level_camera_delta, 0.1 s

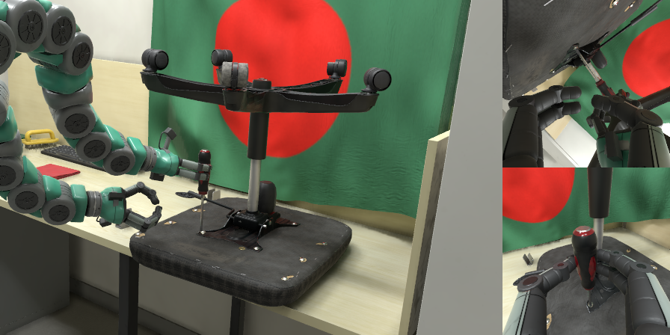R -102 349 1323, 76 26 59, 61 1 -79, 25, tips 0 -21 144, 12 21 146, -12 21 145. L -193 435 1261, 89 13 44, -27 -63 73, 12, tips 0 15 129, 12 -14 130, -12 -14 130. Camera 591, 2 25 97, 100 -7 0

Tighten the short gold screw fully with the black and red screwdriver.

R504495500500480500485t500527488i500476490m500479491 L500500500500500500501t500500500i500500500m500500500
